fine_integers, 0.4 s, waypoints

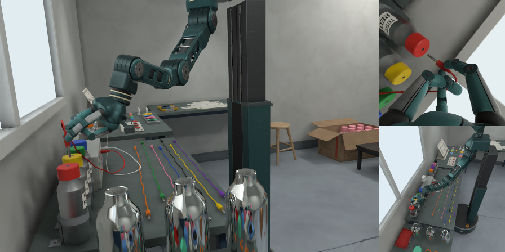R 595 472 277, 84 29 -45, 43 15 89, 21, tips 0 29 107, 12 7 152, -12 7 151. Base. Camera 497 1277 447, -25 -95 -20, -96 26 -5
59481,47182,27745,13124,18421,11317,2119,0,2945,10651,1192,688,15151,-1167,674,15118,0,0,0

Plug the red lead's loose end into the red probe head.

59607,47161,27565,13177,18387,11340,625,0,2936,10514,-543,-203,14035,466,-166,14075,0,0,5
